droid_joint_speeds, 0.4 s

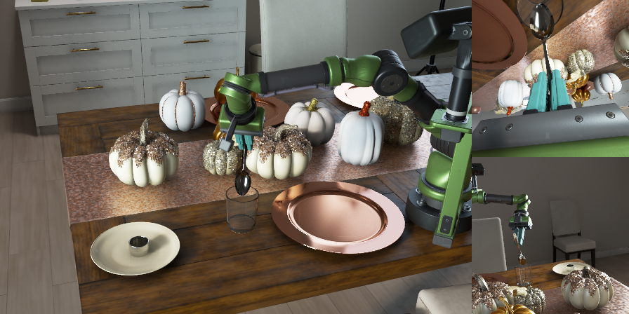R joints -55 46 -26 56 -50 113 72, 437 247 972, 15 -54 -83, 96 27 0, 9. Camera -71 1332 1552, 39 -80 -46, -89 -45 2

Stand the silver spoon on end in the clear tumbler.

[0.04, 0.13, 0.23, 0.15, -0.10, -0.24, 0.39, 1.00]
